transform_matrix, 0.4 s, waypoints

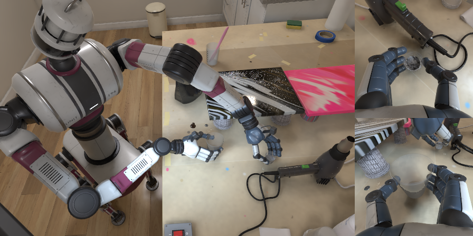R 568 283 42, 53 79 -31, 83 -56 0, 58, tips 0 -40 145, 23 37 147, 0 36 147, -23 35 147. L 770 379 45, 73 -6 -68, -10 -99 -2, 35, tips 0 26 145, 23 -24 146, 0 -26 147, -23 -24 146. Camera 855 -186 861, -47 45 -76, 74 67 -6
right matrix: 0.174 0.829 0.532 0.568 0.259 -0.559 0.788 0.283 0.950 0.001 -0.312 0.042; gripper: 0.058; thumb: 0.000 -0.040 0.145; index: 0.023 0.037 0.147; middle: 0.000 0.036 0.147; ring: -0.023 0.035 0.147
left matrix: 0.673 -0.102 0.733 0.770 -0.080 -0.995 -0.064 0.379 0.736 -0.016 -0.677 0.045; gripper: 0.035; thumb: 0.000 0.026 0.145; index: 0.023 -0.024 0.146; middle: 0.000 -0.026 0.147; ring: -0.023 -0.024 0.146

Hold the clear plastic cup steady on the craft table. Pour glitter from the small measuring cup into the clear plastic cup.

right matrix: 0.174 0.829 0.532 0.568 0.259 -0.559 0.788 0.282 0.950 0.001 -0.312 0.051; gripper: 0.044; thumb: 0.000 -0.036 0.144; index: 0.023 0.036 0.147; middle: 0.000 0.034 0.147
left matrix: 0.627 -0.316 0.712 0.760 -0.308 -0.940 -0.146 0.370 0.715 -0.127 -0.687 0.087; gripper: 0.021; thumb: 0.000 0.024 0.144; middle: 0.000 -0.023 0.146
